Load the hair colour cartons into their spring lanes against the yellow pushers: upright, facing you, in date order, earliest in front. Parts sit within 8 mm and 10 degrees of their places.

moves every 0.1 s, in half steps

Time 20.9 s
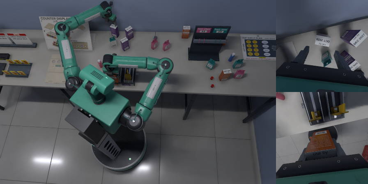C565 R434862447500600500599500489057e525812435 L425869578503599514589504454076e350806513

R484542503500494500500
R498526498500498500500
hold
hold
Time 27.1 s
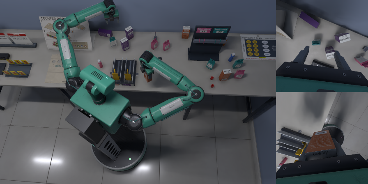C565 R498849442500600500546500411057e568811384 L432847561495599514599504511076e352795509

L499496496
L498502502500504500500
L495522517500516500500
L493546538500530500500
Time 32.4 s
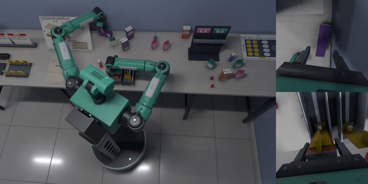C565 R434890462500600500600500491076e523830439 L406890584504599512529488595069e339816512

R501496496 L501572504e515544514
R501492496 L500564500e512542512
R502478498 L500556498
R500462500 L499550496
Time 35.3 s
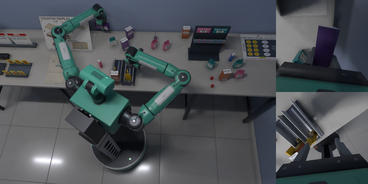C565 R477862460500600500582500443076e553816413 L406880581501600504529496596037e340816512

R618496491500540500500 L530426454492512503500
R616498491500540500500 L551454436494520503500
R616496491500540498500 L567476423496528501500
R616496491500540498500 L576494415498530500500
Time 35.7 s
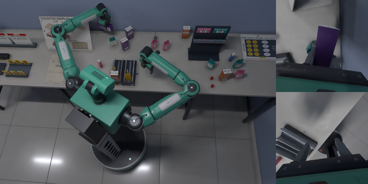C565 R501861459500600500562500422076e565818396 L417872567500600501544500590037e341811511

R616496491500538498500 L578498415500530500500
R618498491500540500500e532506427 L580498412500532500500e536486508
R616498491500540500500 L578498413500532500500e538484507
R616496491502540500500 L578498413500532500500e544486508
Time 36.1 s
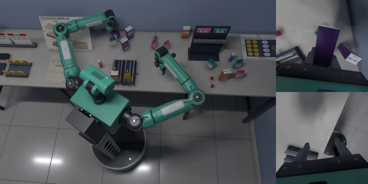C565 R525861458500600499538500407076e572819380 L433872550499600501563499578037e347809512

R616496491502538498500 L578500415500530500500e553490511
R616496491500538498500 L578498417498530500500e557488510
R617496493500540498500 L580498414498530500500e561488509
R612498492500540498500 L578498415500530500500e562488507
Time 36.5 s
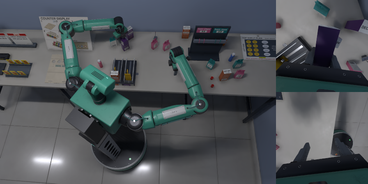C565 R550861456500600499510499401076e575821369 L450873532499600501578500562037e357806514

R608496493500538498500 L578498413500532498500e568490506
R584496493502528500500 L576496415500532498500e572490503
R558496496502520500500 L576498415500532500500e580492502
R526498497500510498500 L576498415500530500500e583494499
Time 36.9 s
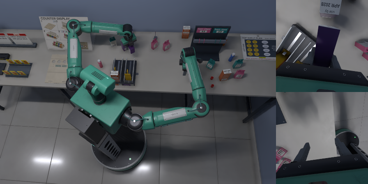C565 R566861455499600500491500400076e576822364 L466873515499600501590500543037e372803515

R506498499 L574498415500530500500e584492495
L576500415500530500500
L576498415500530500500
L576498415498532500500
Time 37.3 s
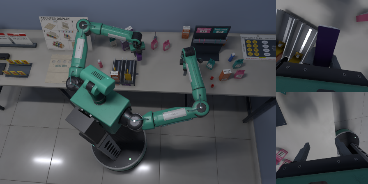C565 R566861455500600499491499400076e576822365 L482873497499600501598501522037e390802513

L574498415500532498500e590500480
L574502417500530498500e591502475
L574506417500530498500e592506471
R498498498 L564524427500526500500
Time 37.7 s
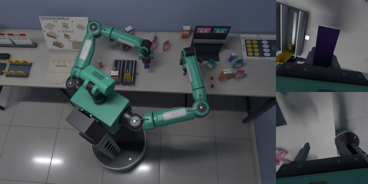C565 R566861455500600499491499400076e576821365 L498874480500600501600500500037e409802508

L552546442500522500500
L534570461500514500500
L515586481500508498500
L503592493
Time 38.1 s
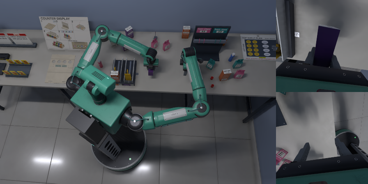C565 R567861455500600499491499400076e576821365 L505890473499600501600501491037e420810505

L498592498e519550503
L496584501e516544501
L496576501e514544501
L496560499e514538499
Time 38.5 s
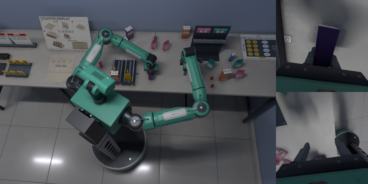C565 R566861455500600499491499400076e576821365 L505907473500600501600500491037e423819506

L496544499
L496526501
L498514500
hold
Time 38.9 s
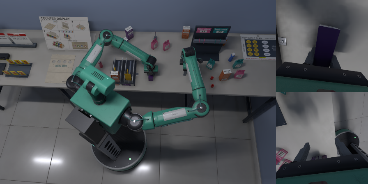C565 R566860455500600499491499400076e576821365 L505912473500600501600500491038e424823506

hold
hold
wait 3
R496496501
R496496503
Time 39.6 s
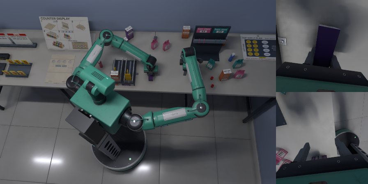C565 R566860455500600499491499400076e576822365 L505912473500600501600500491037e424823506

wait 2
L498508500
hold
L498508500500500502523
L498506500
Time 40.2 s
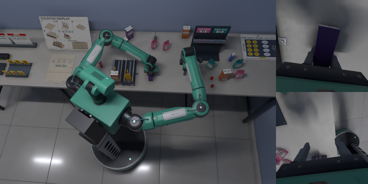C565 R566860455500600499491499400076e576821365 L505912473500600501600500491050e425823506

L498500500
hold
L494494499
L496494499
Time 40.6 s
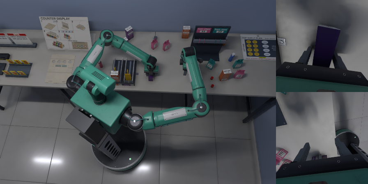C565 R566860455500600499491499400076e576821365 L505913473499600501600501491060e425823506

L498496500496500499500
L499498504486500501500
L497498509476500502500
L498496511464500504500
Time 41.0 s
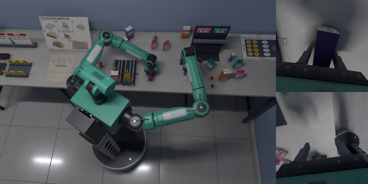C565 R566860455500600499491499400076e576821365 L505912474499600492600501491060e422826508

L498494513456500504500
L499494514454500504500
L499496514454500504500
L498496513454500504500
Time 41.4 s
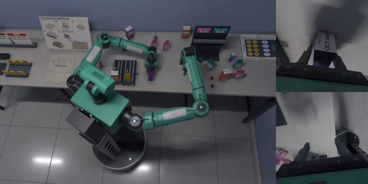C565 R566860456500600499491499400076e576821365 L505911477495592461600501490060e418838510

L498498513456500504500
L497498515456498504500
L498498513464498502500
L497498509474500503500
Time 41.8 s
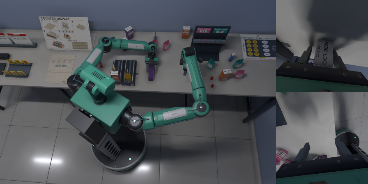C565 R566860456500600499491499400076e576821365 L505911480494576435600501491060e417849510

L498498502484502501474
hold
hold
hold
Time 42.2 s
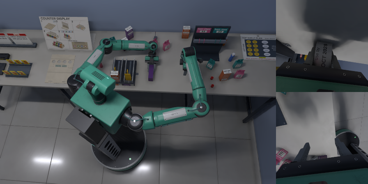C565 R566860455500600499491499400076e576821365 L506911481493571430600500490038e418852509

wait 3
L496498501
L494498501
L494498501
hold
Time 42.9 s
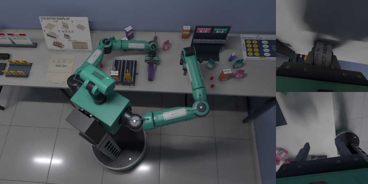C565 R566860455500600499491499400076e576821365 L505911481493571430600500490038e418852509

hold
L496484503512498500500
L497470505522498498500
L499458506532500496500e492436510
L499456506538500495500
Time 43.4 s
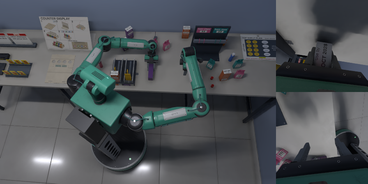C565 R566860456500600499491499400076e576821365 L505906482494580440600501491038e416844511

L500456510544500496500
L498460511548500495500
L498462513550500495500
L498466513550500495500
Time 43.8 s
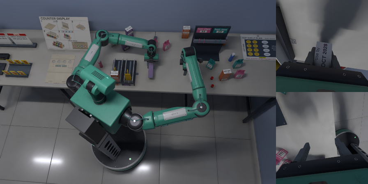C565 R566861455500600499491499400076e576821365 L505899484497595470600500491038e415828511

L500468512552502495500
L498470513552502497500e520426476
L498472513550500495500e523428471
L498476513550500495500
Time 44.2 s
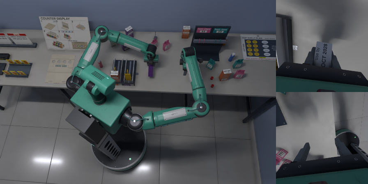C565 R566861455500600499491499400076e576821365 L506893487500600507600500491038e419812507

L498480513550500495500
L498484513552500497500
L500486512552500495500
L500488510552500495500
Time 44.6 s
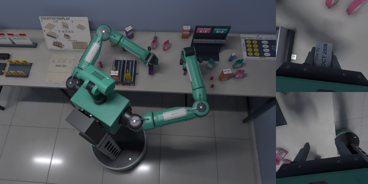C565 R566860456500600499491499400076e576821365 L506890489503592538600501491038e426801499

L498492511552500495500
L497496509548500495500
L497506505532500498500
L498514502516500499500
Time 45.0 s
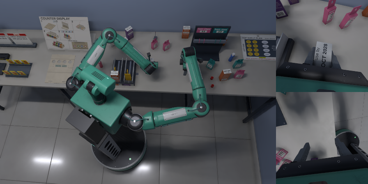C565 R566860455500600499491499400076e576821365 L506890491506572569600500491038e435797490

L498516500
L496512501
L496504499500500500500
hold
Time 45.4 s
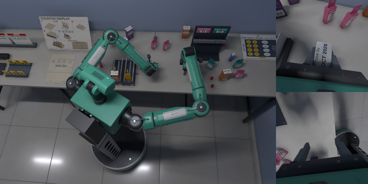C565 R566860456500600499491499400076e576821365 L506893492506571570600500491038e437799489

L498498498
hold
L498498500500500500539
L498498498
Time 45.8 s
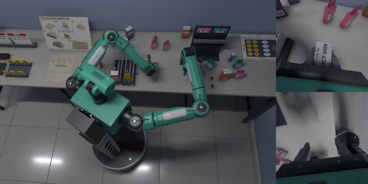C565 R566860455500600499491499400076e576821365 L506893492506571571600501491050e437799489

L497498496
hold
hold
L496496499
L496492499
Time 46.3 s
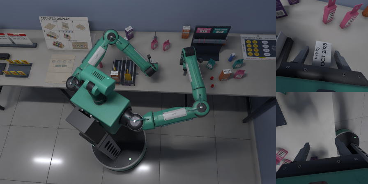C565 R566860455500600499491499400076e576821365 L506893491506571571600501491077e437799489

L496476501
L498454502
L498426502
L496402501e470444491
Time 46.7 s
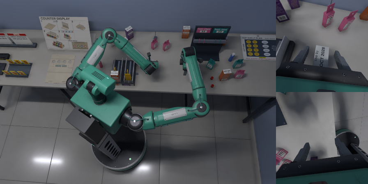C565 R566861456500600499491499400076e576821365 L506884492506571571600501491077e434794489

L494392499
R492498501 L491392504498498500500
R477498510 L477414520492492499500
R455498522 L462438537486488501500
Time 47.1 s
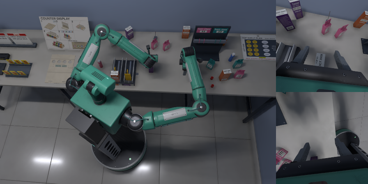C565 R565860456500600499491499400076e575821366 L504864493504572569600500493077e425782488

R428500538 L439468556478482500500
R407500547 L425490568473478499500
R399500549 L420502573469476497500
R397500549502500500500 L420504573469476497500e414524550
